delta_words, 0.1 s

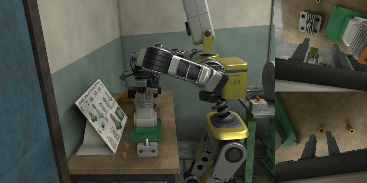R 62 549 1447, 0 100 -1, 10 1 100, 25. L -3 396 1086, 1 100 0, 11 0 99, 54. Base. Camera 616, -2 30 95, 100 8 0

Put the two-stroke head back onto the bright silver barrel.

R right 0 L right 1 down 47 near 25 tipaway 0 B500500500
